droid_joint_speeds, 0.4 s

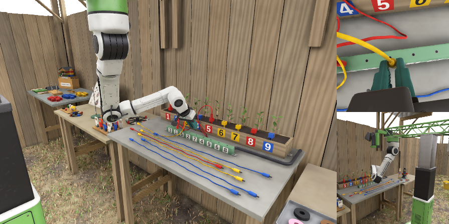R joints -79 32 102 119 -15 -76 -39, 775 -59 108, 60 -5 -80, 3 -100 9, 12. Torso joints 572. Base. Camera -93 -712 538, 68 67 -30, 70 -72 -2

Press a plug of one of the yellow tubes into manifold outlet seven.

[0.16, 0.01, -0.05, -0.17, 0.13, 0.08, 0.10, 1.00, 0.000, 0.000, 0.000, 0.000]
